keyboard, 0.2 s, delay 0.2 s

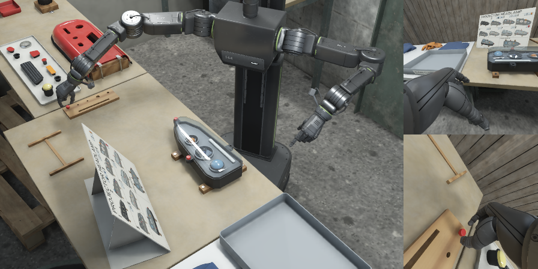R -606 1268 1621, -15 97 21, -82 0 -58, 16, tips 13 19 105, 13 60 106, 6 36 62, -9 34 55, -18 32 50. L 311 1192 1303, -50 84 23, 42 0 91, 60, tips 13 11 103, 13 -87 104, 5 -37 62, -8 -33 56, -18 -32 50. Base. Camera 1311, -2 67 74, 100 3 0

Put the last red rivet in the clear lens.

R> f4
